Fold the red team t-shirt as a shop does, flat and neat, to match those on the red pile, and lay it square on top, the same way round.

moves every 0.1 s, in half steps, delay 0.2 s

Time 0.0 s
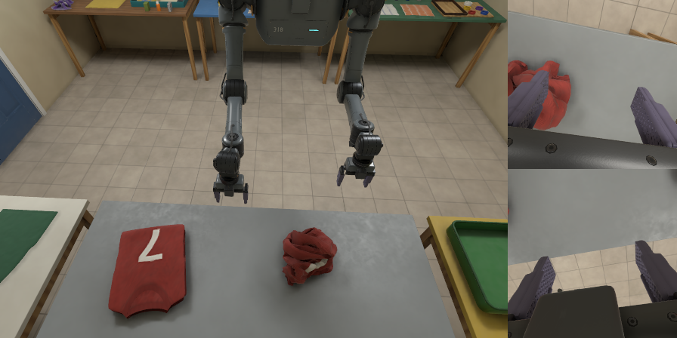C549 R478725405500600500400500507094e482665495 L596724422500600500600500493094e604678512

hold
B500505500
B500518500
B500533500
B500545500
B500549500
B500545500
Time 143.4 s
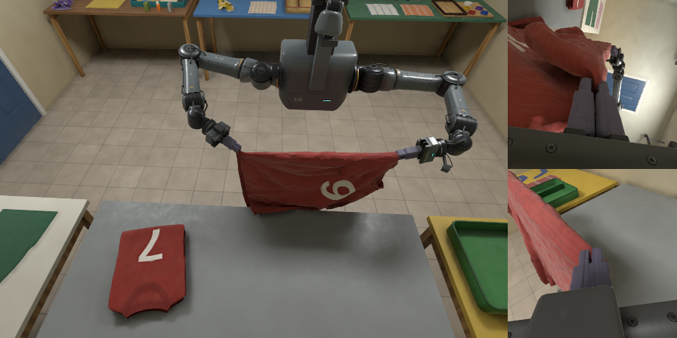C549 R486699443578528444442500419002e427664561 L636699434402520494480402499006e716677521

R496518474502510503500 L499518475501490497500
R496510470501516502500 L500510469502486499500
R496506463501520502500 L499506463500484500500
R495506456501520502500 L498506457500484500500
R495504449501520502500 L498506450500484500500
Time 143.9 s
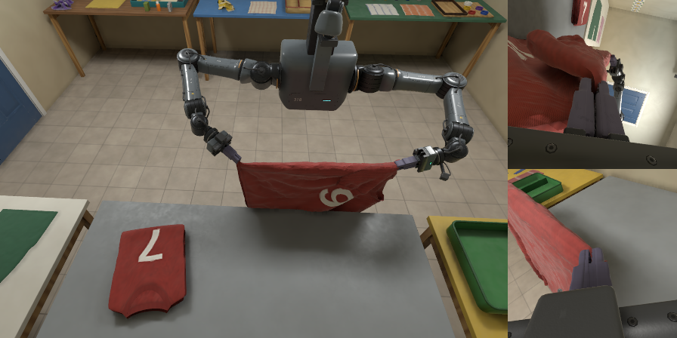C549 R485705435570531436433500426002e426667556 L635705426403521484479402497006e716677519

R494504443501520502500 L499506443500484500500e495492475
R495506438501520502500 L497504437500484500500e492488467
R495504433500522500500 L497502432500482500500e487492463
R495502429500522500500 L498504427500482500500e487494459
R493502422501520502500 L496504423500484500500
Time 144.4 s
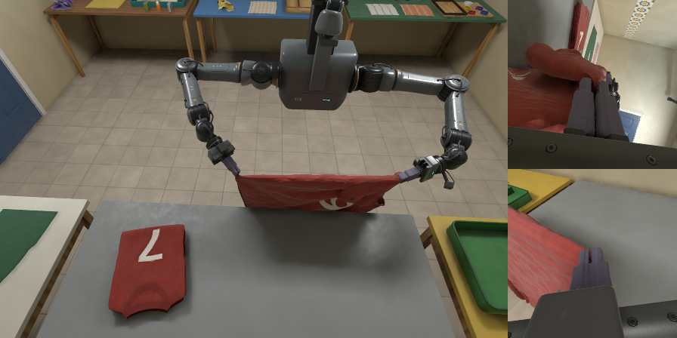C549 R484706419557532424420500440002e424675545 L634706410407521470480402494006e714676510

R495502417501520502500 L496502419500484500500
R496502414501520502500 L497500413500482500500
R495500413501520502500 L495500410500482500500
R495500413501520502500 L495500410500484500500
R495500426500518500500 L497500425498486501500
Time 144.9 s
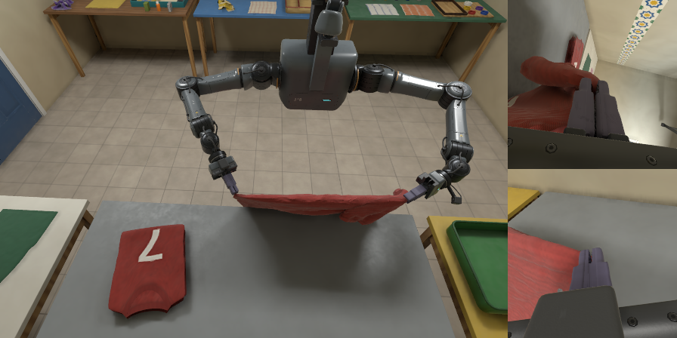C549 R482707396542534416410500456002e427686525 L632707387413521456481402490006e707675495

R496500446500512500500e516510456 L499500447500490500500
R496500474 L499500475500494500500e487494482
R499500494
R500500500500502500500
R501500502 L503502501
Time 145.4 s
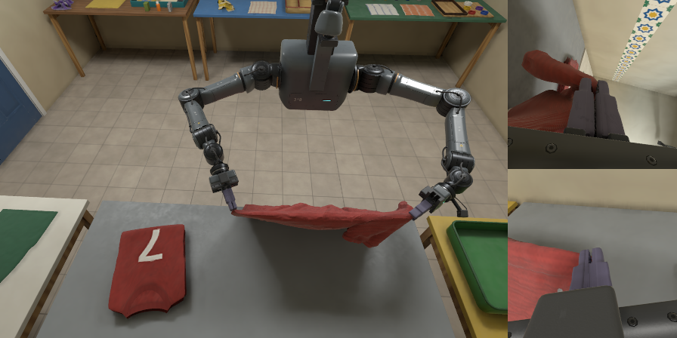C549 R481707383534534412407500464002e431690514 L631707374416520449482402490006e702675487

hold
hold
hold
L500500500
hold
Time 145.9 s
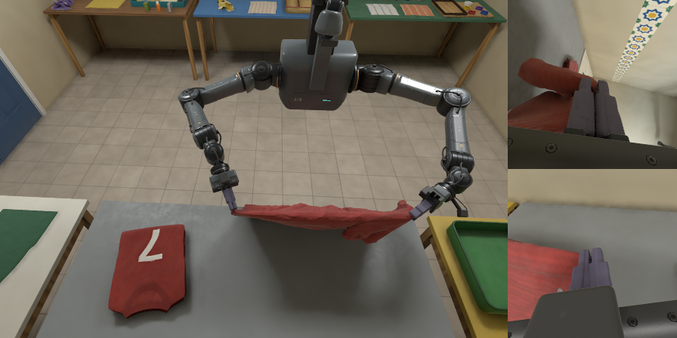C549 R482707384534534412407500464002e431690515 L632707374416521449482402490006e702675487

hold
hold
hold
hold
hold
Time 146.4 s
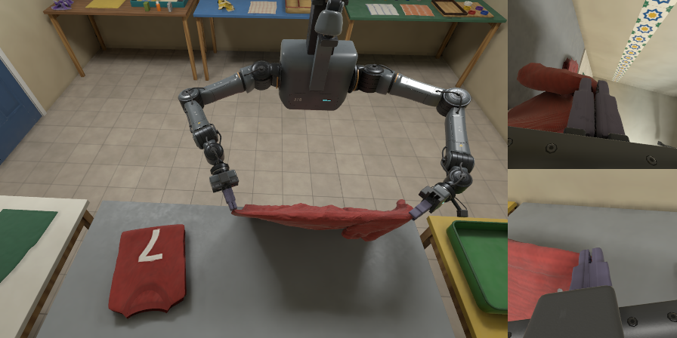C549 R482707384534534412407500464002e431690515 L632707374416521449482402490006e702675487

hold
hold
hold
hold
hold
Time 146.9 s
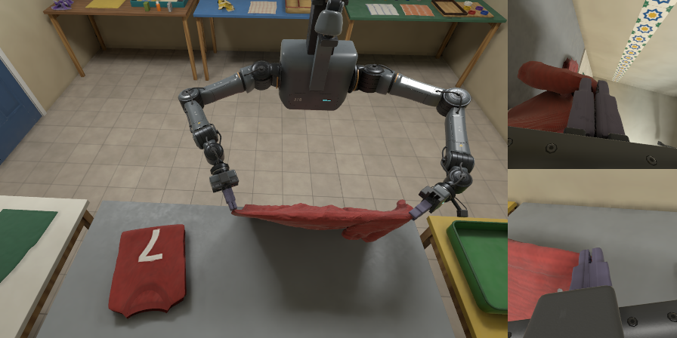C549 R482707384534534412407500464002e431690515 L632707374416521449482402490006e702675487

hold
hold
hold
R499504498 L500504500
R499516498e500518500 L500516500e500516500
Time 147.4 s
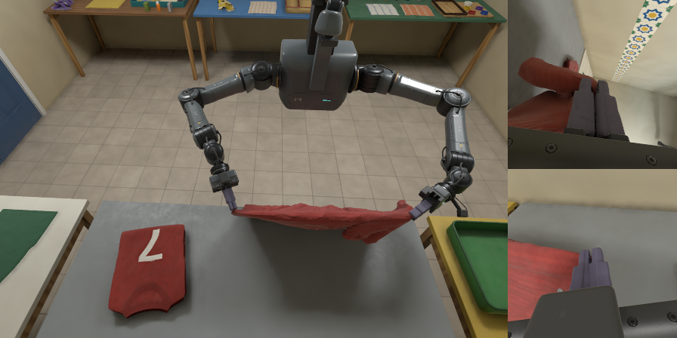C549 R482707384534534412407500464002e431690515 L632707374416521449482402490006e702675487

R500530500e500534500 L500530500e500532500
R499542503e500542500 L501542502e500542500
R498550501e499544503 L502550499e499548498
R499550498e500544500 L502548499e500546500
R500546500e500544500 L500544500e500542500
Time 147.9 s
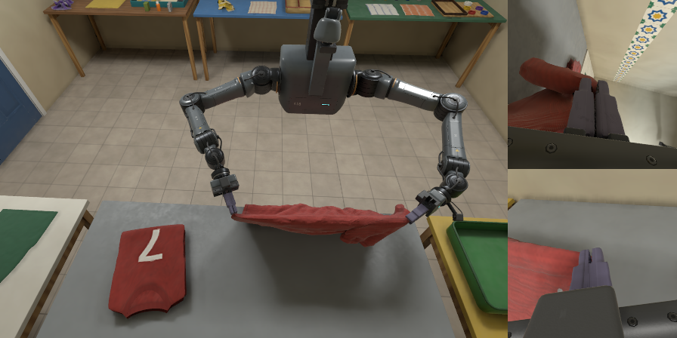C549 R481717384534534412407500464002e431699515 L632717374416521449482402490006e702684487

R500542500e500544500 L500542500e501542502
R500542500e500544500 L500540500e500544500
R500544500e500544500 L502542499e500544500
R500544500e500544500 L502544499e500544500
R498538501e500542500 L500538500e501542502
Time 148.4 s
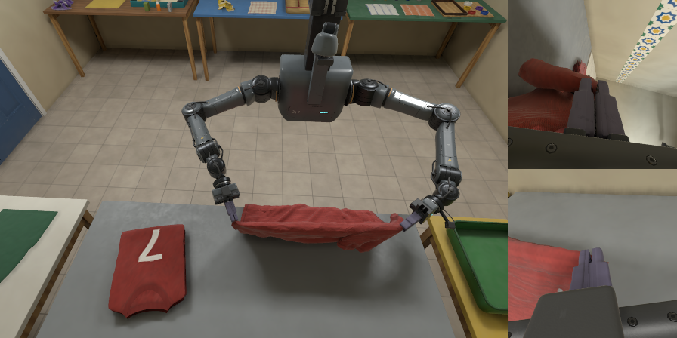C549 R482730383534534412407500464002e431711515 L632729374416521449482402490006e702696487

R497524499e499534498 L500526500e502534503
R499510498e501518497
hold
hold
hold
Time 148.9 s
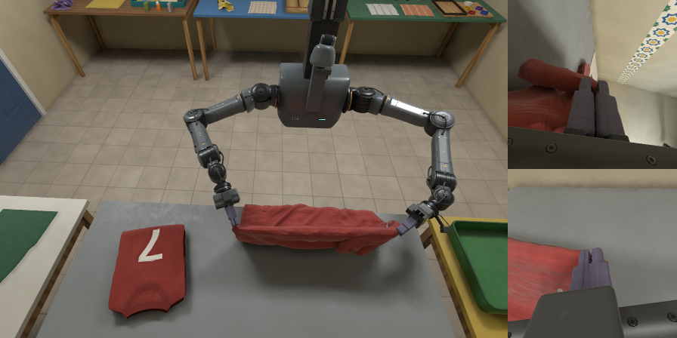C549 R481735383534534412407500464002e431718514 L632735374416520449482402490006e702703487

hold
hold
hold
hold
R498502489500502500500 L500502488500498500500
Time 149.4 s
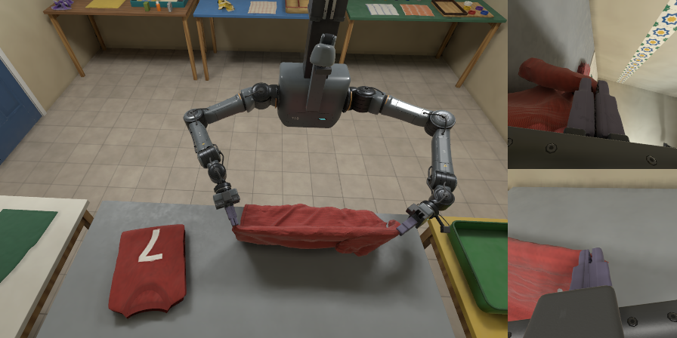C549 R482735383534534412407500464002e431718514 L632735374416521449482402490006e702703487

R497504476500504500500 L497504476500494500500
R498504462500508500500 L497506460500490500500
R496506451501510502500 L496506451500488500500
R498508445499510503500 L497508448500486500500
R496508446498510501500 L497508448500486500500
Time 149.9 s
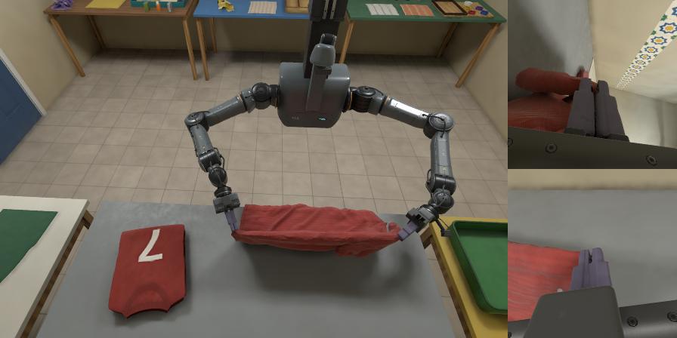C549 R481736376529535411405500469002e434720508 L631736366420521444483402488006e699704482

R495508449500510500500 L496508446500486500500
R495506449500512500500 L496508446500486500500
R496508446500512500500 L497508448500486500500
R496508446500510500500e529498459 L497508448500486500500
R497506448500510500500 L497510448502486499500
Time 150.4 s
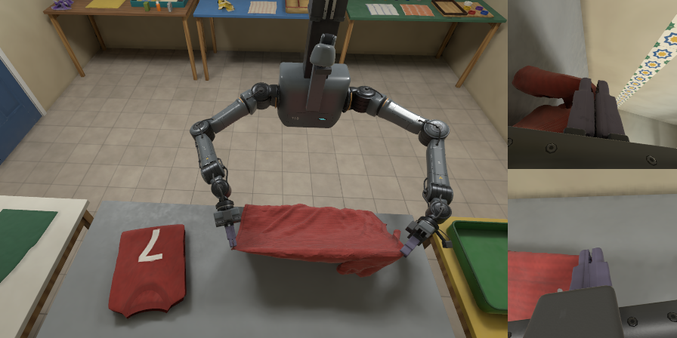C549 R480739361521535408402500478002e442724496 L630738352427520434485402486006e691707473

R495506449498510501500 L496508446500486500500
R496508446498510501500 L496506446500486500500
R496508446500510500500 L497508448500486500500
R497508448500512500500 L499508447500486500500
R496508451500510500500 L497508448500488500500
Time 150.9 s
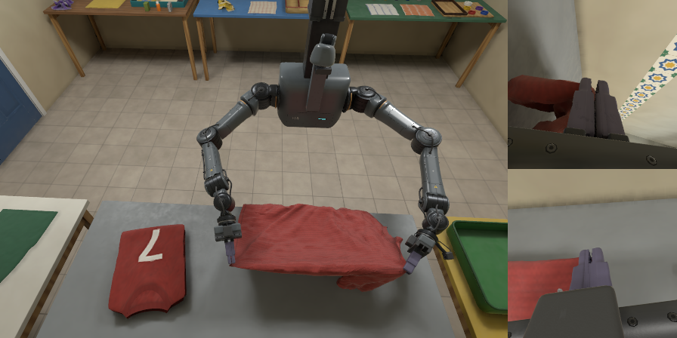C549 R479741346513534407401500487002e452724484 L628741337436521426486402484006e680710465

R497506460500508500500 L497506460500490500500
R497502472500506500500 L499504470500492500500
R499502487 L501502486500494500500
R500502496
L503500501
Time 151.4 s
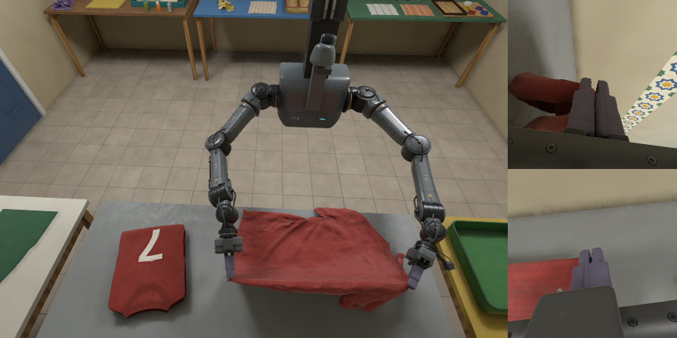C549 R478742336507534406400500493002e461723476 L628742327443521421488402483006e670713459

hold
hold
hold
hold
hold
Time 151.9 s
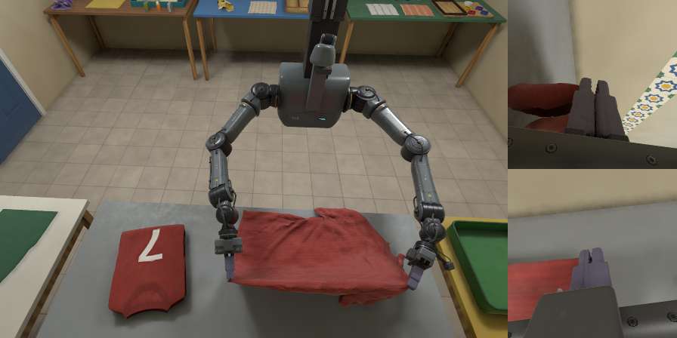C549 R478742336507534406400500493002e461723476 L628742327443521421488402483006e670713459

L500500500
hold
hold
hold
hold
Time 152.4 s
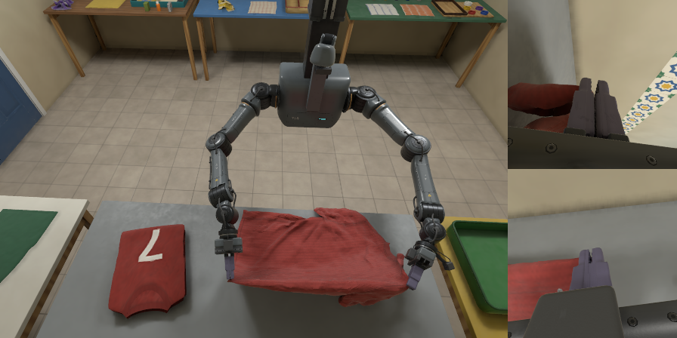C549 R478742336507534406400500493002e461723476 L628742327443521421488402483006e670713459

hold
hold
hold
hold
hold
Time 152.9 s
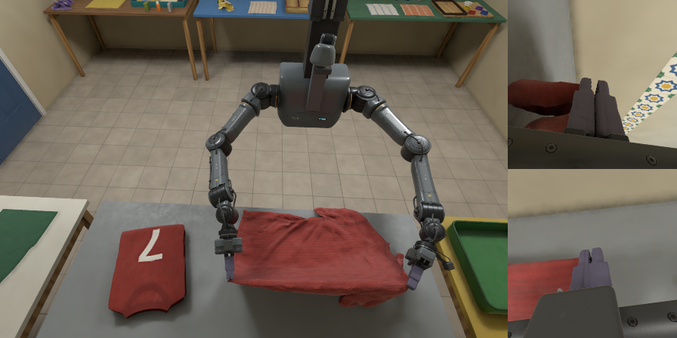C549 R478742336507534406400500493002e461723476 L628742327443521421488402483006e670713459

hold
hold
hold
hold
hold
